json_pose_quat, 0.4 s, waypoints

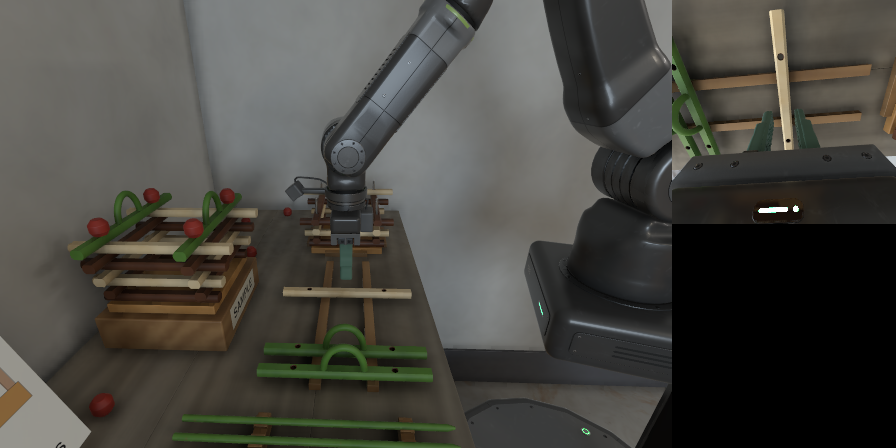R 498 89 76, 0 0 -100, 29 -96 0, 27. Base. Camera 331 597 397, 31 -86 -40, -94 -34 -1
{"arm": {"position": [0.498, 0.089, 0.076], "rotation": [0.001, 0.989, 0.146, -0.001], "gripper": 0.027}, "base": [0.000, 0.000, 0.000]}

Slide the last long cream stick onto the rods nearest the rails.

{"arm": {"position": [0.498, 0.087, 0.025], "rotation": [0.000, 0.989, 0.146, -0.001]}}
